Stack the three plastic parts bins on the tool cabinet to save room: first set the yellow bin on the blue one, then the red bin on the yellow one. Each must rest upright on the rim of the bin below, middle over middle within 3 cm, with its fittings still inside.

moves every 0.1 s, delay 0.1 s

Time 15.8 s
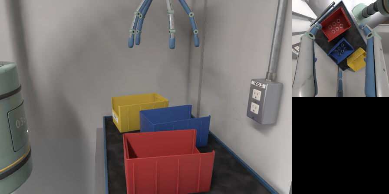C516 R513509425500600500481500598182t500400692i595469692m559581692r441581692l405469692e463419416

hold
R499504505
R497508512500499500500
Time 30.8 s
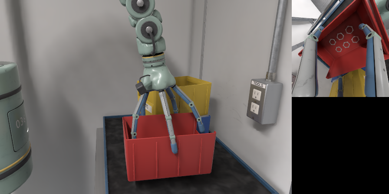C516 R515565403518598502486500599165t500408696i595469692m551570694r449570694l405469692e470442400

R501447503500499501500
R503446504
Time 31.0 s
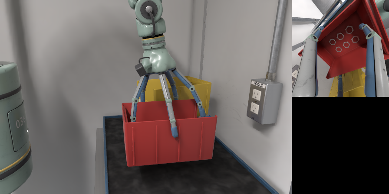C516 R515553404518598502486500599165t500408696i595469692m551570694r449571694l405469692e466435400

R502447505
R502447507
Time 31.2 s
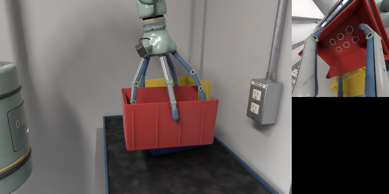C516 R516542405517598503485500599165t500408696i595469692m551570694r449571694l405469692e462428401

R502448509500499500500
R504451510
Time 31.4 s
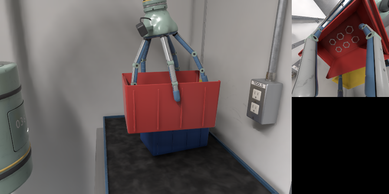C516 R516532406517598503485500599165t500408696i595469692m551570694r449571694l405469692e459422402

R504455510500499500500
R502465508
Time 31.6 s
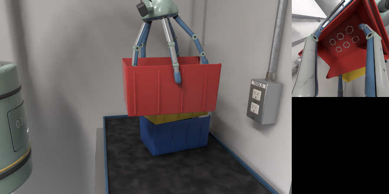C516 R516522408517598503484500599165t500408696i595469692m551570694r449571694l405469692e456418403

R502476506
R501489503
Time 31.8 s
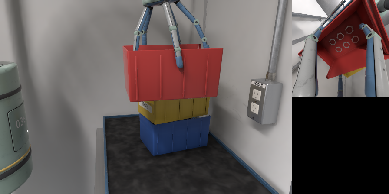C516 R517515410517598503484500599165t500408696i595469692m551570694r449571694l405469692e455416404

hold
R500498500
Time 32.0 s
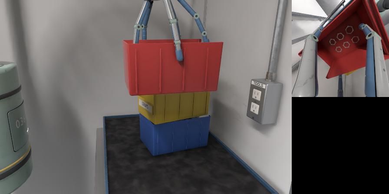C516 R517513410517598503484500599165t500408696i595469692m551570694r449571694l405469692e455416404

hold
hold
